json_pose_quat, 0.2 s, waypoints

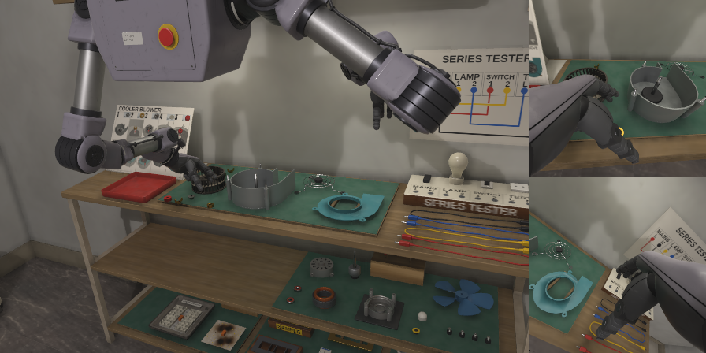R 380 -360 334, 0 0 -100, 100 0 0, 96, tips 15 -12 123, 26 105 124, 5 106 125, -16 106 122, -40 102 103. L 331 210 102, 5 -59 -81, -97 -23 11, 96, tips 15 12 123, 26 -105 125, 5 -104 125, -11 -40 66, -27 -38 59. Base. Camera -780 -589 667, 82 42 -38, 43 -90 -8
{"right": {"position": [0.380, -0.360, 0.334], "rotation": [0.000, -0.707, -0.708, 0.001], "gripper": 0.096, "thumb": [0.015, -0.012, 0.123], "index": [0.026, 0.105, 0.124], "middle": [0.005, 0.106, 0.125], "ring": [-0.016, 0.106, 0.122], "little": [-0.040, 0.102, 0.103]}, "left": {"position": [0.331, 0.210, 0.102], "rotation": [0.230, 0.756, -0.577, 0.207], "gripper": 0.096, "thumb": [0.015, 0.012, 0.123], "index": [0.026, -0.105, 0.125], "middle": [0.005, -0.104, 0.125], "ring": [-0.011, -0.040, 0.066], "little": [-0.027, -0.038, 0.059]}, "base": [0.000, 0.000, 0.000]}

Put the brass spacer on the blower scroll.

{"right": {"position": [0.380, -0.360, 0.335]}, "left": {"index": [0.026, -0.106, 0.125], "middle": [0.005, -0.106, 0.125]}}
